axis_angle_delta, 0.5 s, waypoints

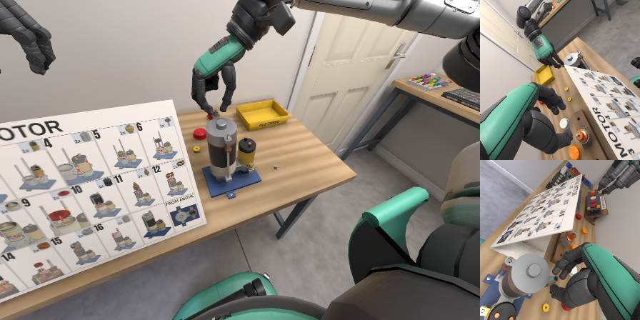R 469 -125 222, -1 -1 -100, 12 99 -1, 15, tips 15 32 124, 24 62 125, 6 62 125, -10 40 63, -22 40 56. L 495 162 327, 1 0 -100, -1 100 0, 36, tips 15 -21 124, 24 -73 125, 6 -72 125, -10 -40 66, -22 -39 59. Base. Camera 136 -34 423, 60 -30 -74, -39 -92 5

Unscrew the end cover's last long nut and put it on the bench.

right position: -0.3 0.2 0.0; rotation: 0.00 -0.01 -1.00 56.0; gripper: 1.6; thumb: 0.0 0.0 0.0; index: 0.0 0.1 -0.1; middle: 0.0 0.0 0.0; ring: 0.0 0.0 0.3; little: 0.1 -0.1 0.3
left position: 0.0 0.1 0.0; gripper: 3.7; thumb: 0.0 0.1 0.0; index: 0.0 0.0 0.0; middle: 0.0 0.0 0.0; ring: 0.0 0.0 0.0; little: 0.0 0.0 0.1
base: 0.0 0.0 0.0
